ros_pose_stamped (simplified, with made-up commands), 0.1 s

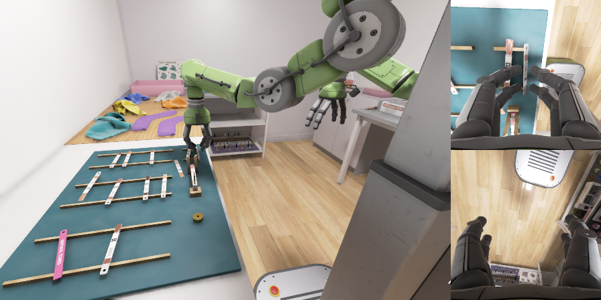R 333 -71 136, 0 0 -100, -28 96 0, 126, tips 18 -74 147, 18 74 147, -18 74 147, -18 -74 147. L 379 411 49, 0 0 -100, 2 -100 0, 13, tips 19 15 147, 18 -14 147, -18 -15 147, -18 14 146. Base. Camera -317 451 370, 88 -18 -44, -19 -98 2
right_pose: {position: {x: 0.3326, y: -0.0709, z: 0.1358}, orientation: {x: 0.141, y: -0.990, z: -0.001, w: 0.001}}
right_gripper: {position: 0.1261}
right_thumb: {thumb_x: 0.0184, thumb_y: -0.0738, thumb_z: 0.1467}
right_index: {index_x: 0.0184, index_y: 0.0737, index_z: 0.1467}
right_middle: {middle_x: -0.0184, middle_y: 0.0737, middle_z: 0.1467}
right_ring: {ring_x: -0.0184, ring_y: -0.0737, ring_z: 0.1467}
left_pose: {position: {x: 0.3789, y: 0.4107, z: 0.0485}, orientation: {x: 1.000, y: 0.010, z: -0.001, w: 0.002}}
left_gripper: {position: 0.0129}
left_thumb: {thumb_x: 0.0185, thumb_y: 0.0146, thumb_z: 0.1465}
left_index: {index_x: 0.0184, index_y: -0.0143, index_z: 0.1466}
left_middle: {middle_x: -0.0184, middle_y: -0.0145, middle_z: 0.1465}
left_ring: {ring_x: -0.0184, ring_y: 0.0141, ring_z: 0.1464}
base: {forward: 0.0000, left: 0.0000, turn_left: 0.000}

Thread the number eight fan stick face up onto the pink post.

right_pose: {position: {x: 0.3325, y: -0.0708, z: 0.1359}, orientation: {x: 0.141, y: -0.990, z: -0.001, w: 0.001}}
left_pose: {position: {x: 0.3786, y: 0.4103, z: 0.0418}, orientation: {x: 1.000, y: 0.008, z: -0.002, w: 0.002}}
left_gripper: {position: 0.0130}
left_thumb: {thumb_x: 0.0185, thumb_y: 0.0147, thumb_z: 0.1465}
left_index: {index_x: 0.0184, index_y: -0.0144, index_z: 0.1466}
left_middle: {middle_x: -0.0184, middle_y: -0.0146, middle_z: 0.1465}
left_ring: {ring_x: -0.0184, ring_y: 0.0142, ring_z: 0.1463}
base: {forward: -0.0002, left: 0.0000, turn_left: -0.001}
